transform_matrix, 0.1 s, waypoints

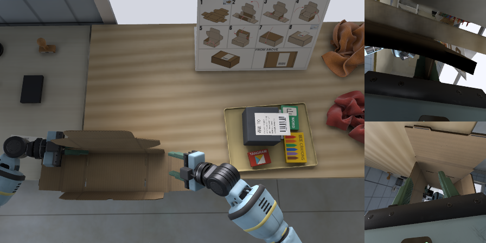R 536 -181 57, 30 70 -64, -89 -3 -45, 55. L 586 118 42, -1 -98 -21, 100 0 -5, 2. Base. Camera 412 -213 1023, 27 0 -96, -1 -100 0
right matrix: 0.333 -0.895 0.298 0.536 -0.709 -0.030 0.704 -0.181 -0.621 -0.446 -0.645 0.057; gripper: 0.055
left matrix: -0.047 0.999 -0.012 0.586 0.210 -0.002 -0.978 0.118 -0.977 -0.048 -0.210 0.042; gripper: 0.002
base: 0.000 0.000 0.000

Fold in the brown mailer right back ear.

right matrix: 0.083 -0.896 0.437 0.552 -0.607 0.302 0.735 -0.191 -0.790 -0.326 -0.519 0.054; gripper: 0.048
left matrix: -0.041 0.999 -0.007 0.586 0.207 0.002 -0.978 0.118 -0.977 -0.042 -0.207 0.040; gripper: 0.000
